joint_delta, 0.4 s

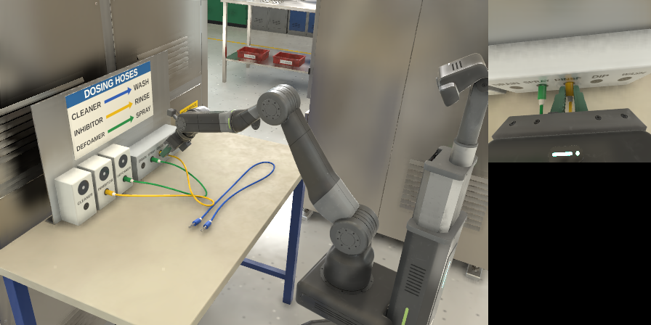R joints -6 47 58 8 35 -11, 819 38 877, 64 15 -76, 22 -98 -1, 15. Torso joints 283. Base. Camera -346 1119 1693, 52 -71 -48, -79 -61 3

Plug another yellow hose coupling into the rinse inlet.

R500498502502502497515 B499500500
